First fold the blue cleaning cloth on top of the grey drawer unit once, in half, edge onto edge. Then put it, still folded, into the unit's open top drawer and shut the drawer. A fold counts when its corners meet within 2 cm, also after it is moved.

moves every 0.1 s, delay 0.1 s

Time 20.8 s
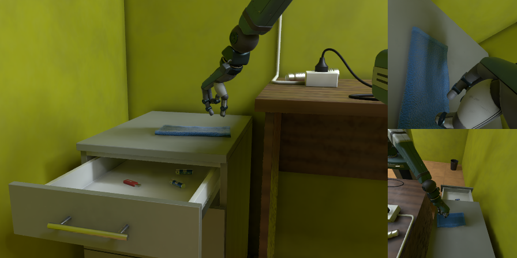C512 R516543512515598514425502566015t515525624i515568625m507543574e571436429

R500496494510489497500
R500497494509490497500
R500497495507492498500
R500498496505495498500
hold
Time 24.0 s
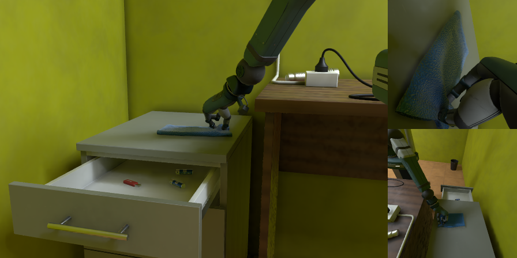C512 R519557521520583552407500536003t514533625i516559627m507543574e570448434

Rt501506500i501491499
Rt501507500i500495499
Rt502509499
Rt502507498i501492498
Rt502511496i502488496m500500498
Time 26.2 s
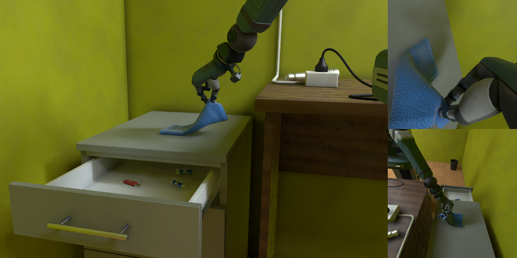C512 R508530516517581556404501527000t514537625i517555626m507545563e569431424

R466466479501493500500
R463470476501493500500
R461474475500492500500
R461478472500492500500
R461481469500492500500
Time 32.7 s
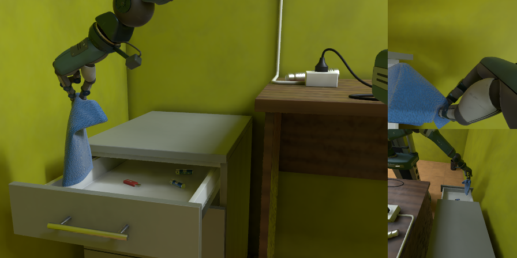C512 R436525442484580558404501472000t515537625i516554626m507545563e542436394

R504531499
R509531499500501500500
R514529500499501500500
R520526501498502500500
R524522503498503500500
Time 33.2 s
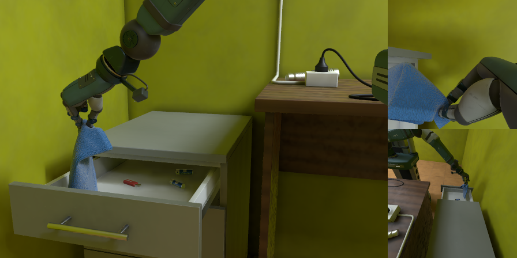C512 R441541442485580558404501473000t515537625i516554626m507545563e540441396

R525520503497504500500
R525521502497504499500
R525522502497504499500
R525522503497505499500
R525522502496505500500
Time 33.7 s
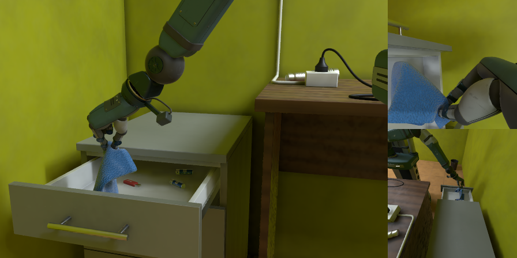C512 R455553443490583554402500481000t515537625i516554626m507545563e541441399

R524522501496506500500
R524523501495506500500
R524523501494507499500
R523523501493508499500
R522522500493508500500
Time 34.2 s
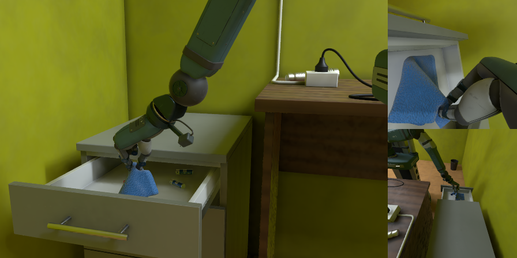C512 R468565443496588547400500492000t515537625i516554626m507545563e542444402

R520520500494508500500
R518519500494508500500
R515516500494508500500
R513514499495507501500
R512512499495506501500
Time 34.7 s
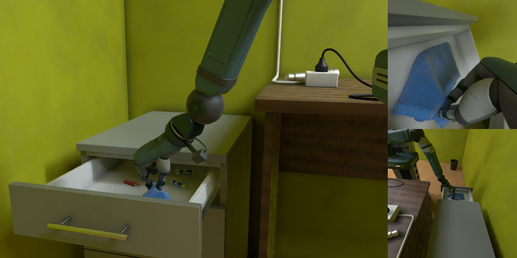C512 R477575443501593536400499507000t514536625i516554626m507545563e542448405

R510510499495506500500
R508508499496505500500
R507507499497504501500
R504504500498503501500
hold
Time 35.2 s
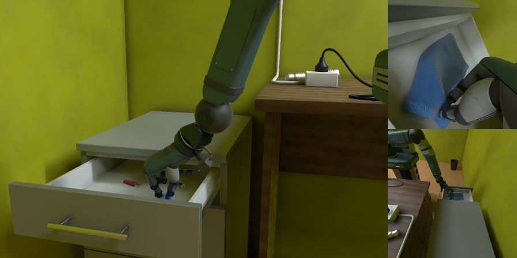C512 R482580442503596529401498517000t514536625i516554626m507545563e542450406

hold
Ri502486495
Rt502507497i501494498m500499503
Rt501494499i499509500m500498507
Rt501484499i498522500m500499507
Rt501483500i499521499m500499506
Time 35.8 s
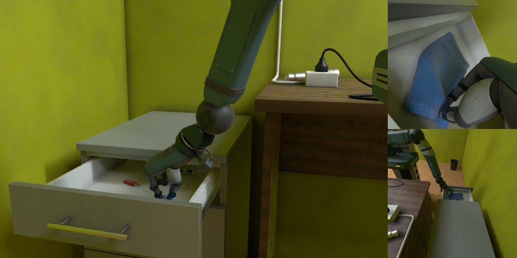C512 R482581442503596529401498517005t514532624i516561626m507543568e542450406

Rt501486500
Rt500494500i500504499m500500502
Rm500500503
hold
hold
hold
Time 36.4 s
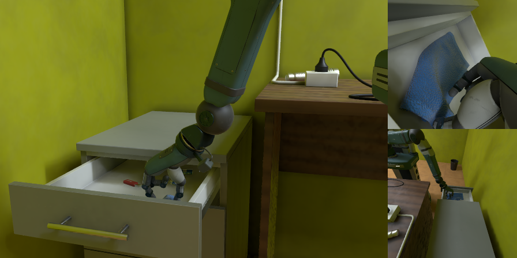C512 R482581442503596529401498517025t515519624i515575625m507543574e542450406

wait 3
R501499499
R501493498498502500500
R501485496495505500500
R501473493492508500500
R502465490489511500500
R502462490488512500500
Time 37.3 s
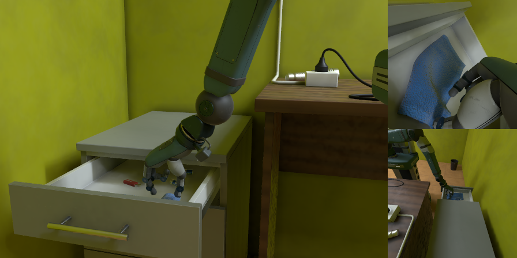C512 R483572439505598520403500526025t515519624i515575625m507543574e545440404

R502464490489511499500
R502471492492509499500
R502481495494506499500
R501491498497503500500
R500497499499501500500
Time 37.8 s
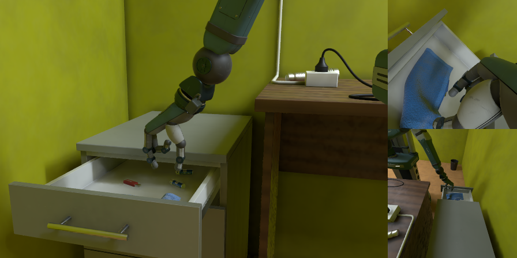C512 R484557434508600503409506541025t515519624i515575625m507543574e549429401

hold
hold
R492505501t500507500i500494500
R483511502499501501500t500513500i500488500
R472518503498502501500i500488500
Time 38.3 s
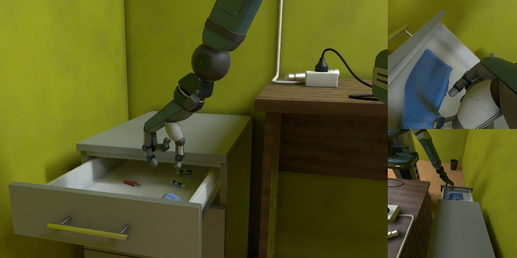C512 R481559435507600503409506542021t515522624i515572625m507543574e547432401

R464524504498502502500t501503499i501496499
R461527505498502502500t501507498i501493498m500500498
R464528504498502502500t500500499i500498500m499500501
R472528502t500504499i500495499m499500500
R481527501t500505499i501493499m500500497
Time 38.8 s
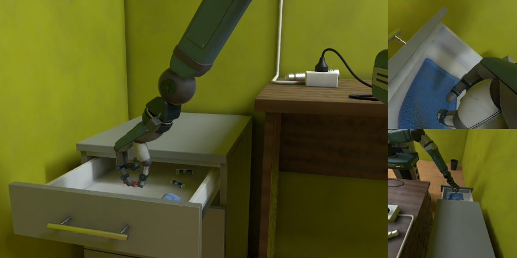C512 R463572437505600498411506545005t516532623i516561625m506543573e539454402

R488524501500500501500t500507499i501492498m500500497
R493519500m500500497
R497511500t499496501i499504501m500500503
Rt500495502i499508502m500500502
Ri499507502m500500502
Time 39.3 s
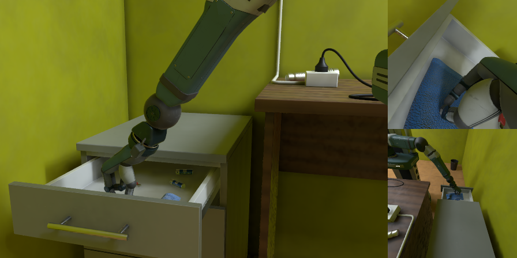C512 R458582437505600498411505544000t515536623i516556624m506543572e537463402

Rt500498501m500501502
hold
R500502500m500500501
R500504500
R500506500
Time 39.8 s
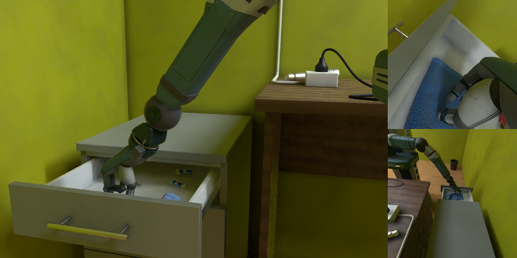C512 R458583437505600498411505544005t515532624i516561625m506544574e537464402

R500505500
R500505500
R500507500
R500500500
Ri499503501
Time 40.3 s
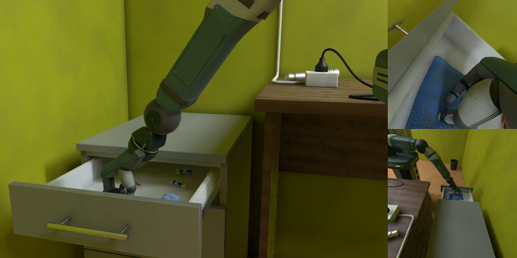C512 R458584437504600498411505545004t515532624i516560625m506543574e537466402

R501501499
Ri499503501
hold
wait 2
R496501502
R490501505
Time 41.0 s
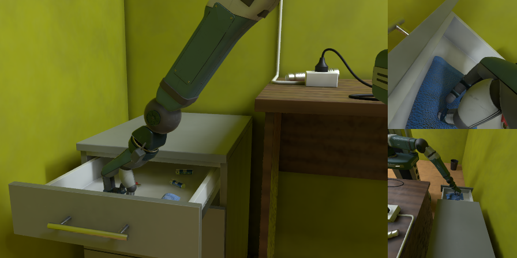C512 R457584437504600498411505544005t515533624i515561625m506543574e537466402

R485501507
R483501509
R483501509
R485501508i499503501
R490501505t500499501
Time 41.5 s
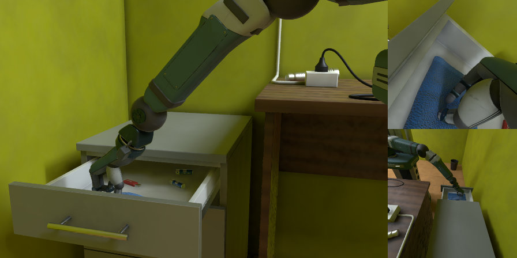C512 R449584441505600498411505544005t515533624i515561626m506543574e537476402

R496501502
hold
Ri499503500
R500500500t500499500i499504500
R500494500t500492500i499512500
R500486500t500490500i499513500
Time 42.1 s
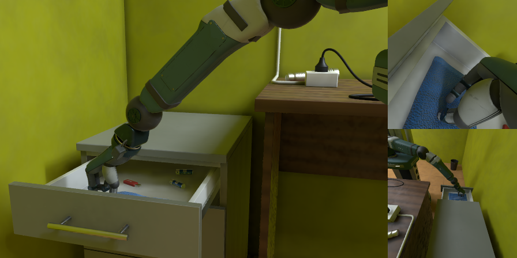C512 R448583442504600498411505544007t515531625i515564625m506543574e537477402

R508475498501499499500t500491499
R519465495501498499500t500498500i500501500
R530463491502498499500t500501500i500496500
R538466489502497499500t500502500
R541469489502497498500
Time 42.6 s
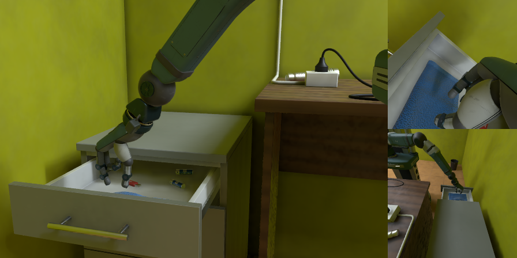C512 R460567439505600501409504542017t515525625i515570626m506543574e540450402

R539470489502498498500
R532476490501498498500i500499500
R522484493
R512491497500499499500
hold
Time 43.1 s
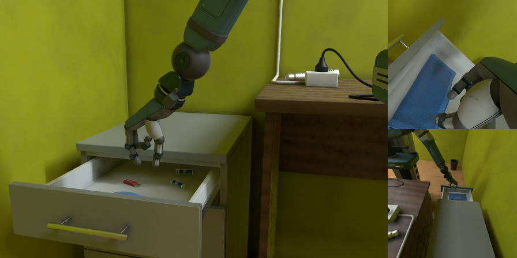C512 R474556435507600504408505539016t515525624i515569626m506543574e546432400

hold
hold
R498499495501497500500t500502500i500497500
R496498490503494500500t500505500i500494500
R493497484505490501500
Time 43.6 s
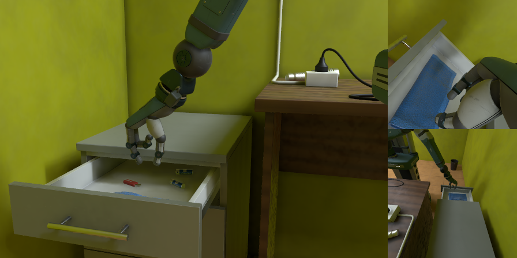C512 R473555433507600506406505535013t515527624i515566626m506543574e546432398

R490496479507487502500t500505500i500495500
R488495475508486502500t500504499i501495499
R487495473508485502500t500502500i500499500
R487495473509485502500
R487496473509485502500
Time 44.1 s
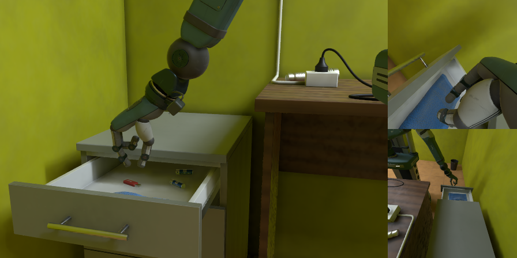C512 R467553421500598522401498510005t515532624i515561626m506543574e544430391

R486499475509485502500
R485502478509485502500
R484504480510486502500
R484506481510486502500
R483507482511486502500
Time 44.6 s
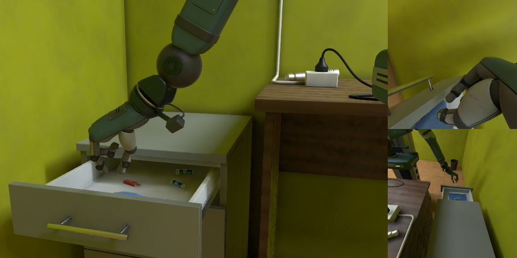C512 R458554410489592538402496482006t515532624i515562626m506543574e540433385

R483508483511486502500
R483511483511487503500
R485516484510488503500
R489526489508491502500
R494535494506494501500
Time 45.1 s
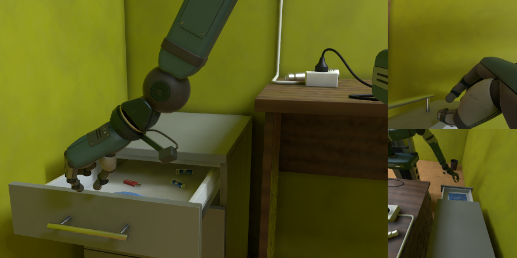C512 R449561403476583550409498460005t515532624i515562626m506543574e535443381

R499536501
R502530506502500500500
R503517511501501500500
R504507513500502500500
R503501508
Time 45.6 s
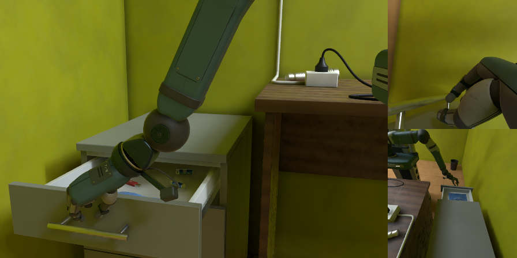C512 R450574407475581553409499459005t515532624i515562626m506543574e532454383

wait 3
R500500501
R501499501
R501499501500500500500
hold
hold
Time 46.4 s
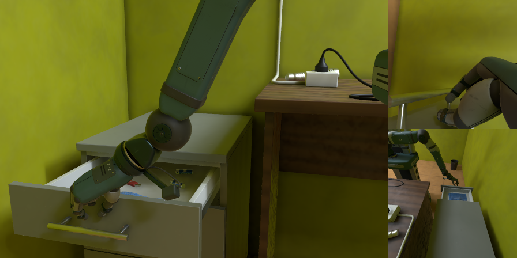C512 R451574408476581553409499459005t515532624i515562626m506543574e532454384

R501500506500501500500
R502501513500502500500
R504501519500503500500
R505501524500504500500t497496501
R507501528500505500500t496494501
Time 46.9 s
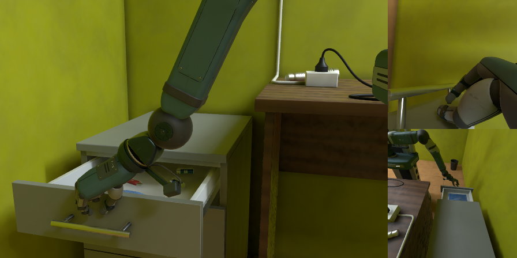C512 R452574415478581554407500463001t518536624i515562626m506543574e533454387

R508501532500505500500t495493501
R509501535500506500500t495492501
R509500537500506501500t494491502
R510500537500506500500
R510500537500506500500t495491502
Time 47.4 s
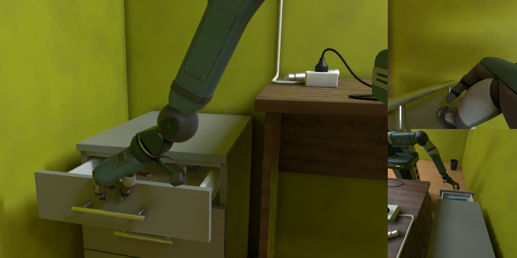C512 R457575433484581556404499474003t516535624i515562626m506543574e536455396

R511500538500506500500
R511500538500506500500t495491501
R511500537500506500500t495491501
R510500537500506500500t495491501
R510500535501505500500t496491501
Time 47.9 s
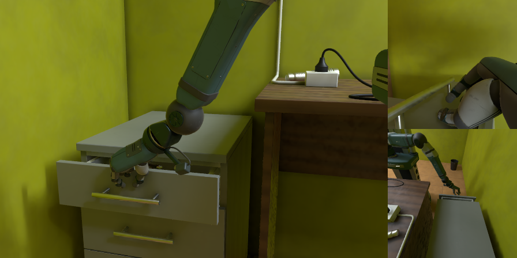C512 R462575451490581557401499485005t515532624i515562626m506543574e539458405

R509500533501505500500
R508500528500505500500
R508500525500504500500
R507500521500503500500
R505500518500503500500t497495501
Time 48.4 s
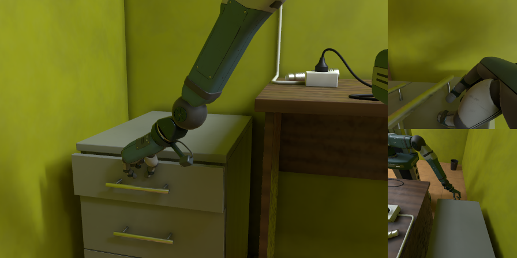C512 R466575465495581558400499492008t514530624i515562626m506543574e542460410

R503500511
Rt501502500
Rt503506500
R501500500t503506499
Rt502504499
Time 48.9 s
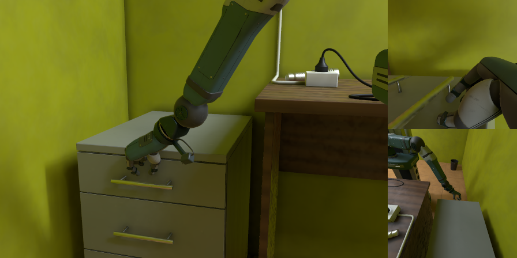C512 R467575468496581558400499494007t514530625i515562626m506543574e543461412

R501500502
R501500505t501501500
R501500506500501500500
R502500505
R502500505
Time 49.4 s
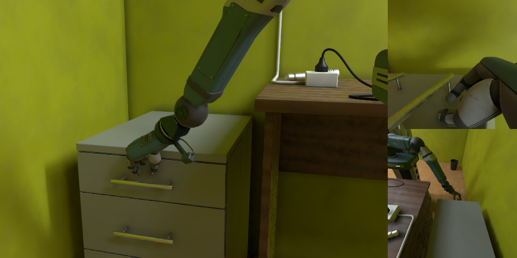C512 R467575470496581558400499495005t515532624i515562626m506543574e544462412

R502499506500501500500
R501500507t498498500
R501500507
R501501508500501500500t494495501
R499500499500500500500t492493502
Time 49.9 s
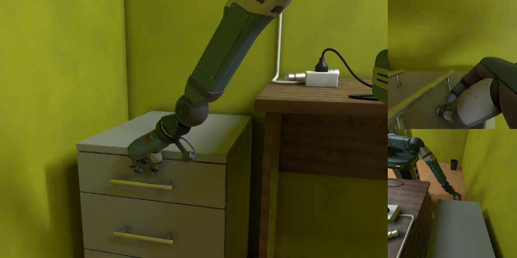C512 R468575472497581558400500496001t522537623i515562626m506543574e544462413

R499501498t490491502
Rt489491502
R500499501t490491501
Rt489490502
Rt489489501
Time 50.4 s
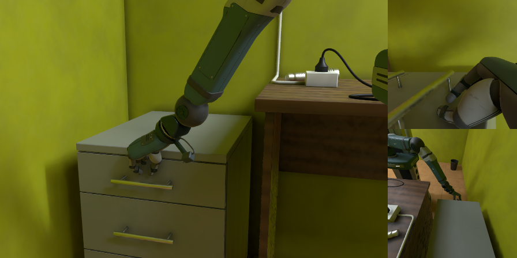C512 R468575471497581558400500496002t518535624i515562626m506543574e544462413

R499499497501499501500t489477500i500511500
R497498488501498501500t488461498i500522500
R496494476499497501500t490459497
R496486465496498501500t493466495
R498477466492502502500t502492498
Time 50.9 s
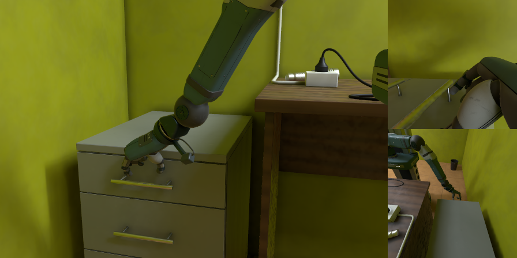C512 R466572461494582556400498493053t507495622i515583626m506543574e542456409

R502469475488507502500t507511502
R505465484486511502500t508517504
R506464486486512502500
R506464487486512502500
R507466489487512502500t501503500
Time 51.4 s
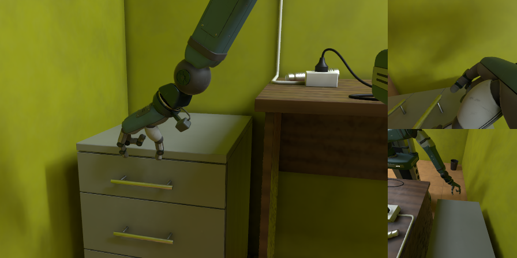C512 R468555451498593536401493512040t515508625i515584626m506543574e546437404

R506471491489510502500
R505479493492507501500
R503488496495504500500
R501496499498502500500
hold
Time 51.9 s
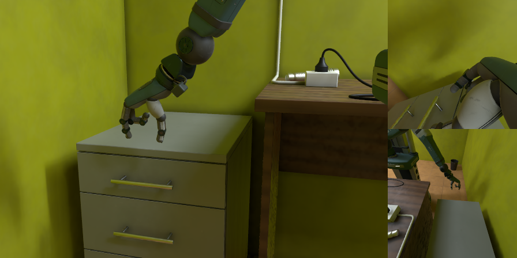C512 R470545447500597524403493525039t515510625i515584626m506543574e550429401

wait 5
R500499500
hold
hold
hold
hold
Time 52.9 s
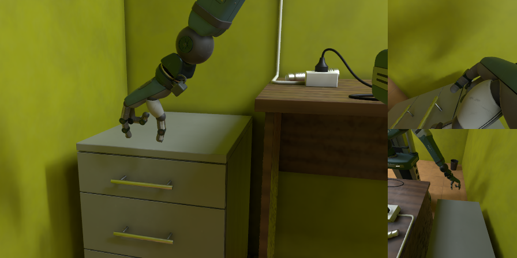C512 R470545447500597524403494525039t515510625i515584626m506543574e550429401

hold
hold
hold
hold
hold
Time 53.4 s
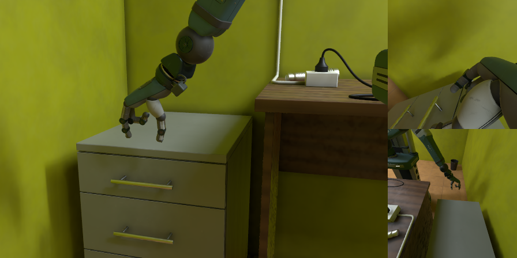C512 R470545447500597524403494525039t515510625i515584626m506543574e550429401

done
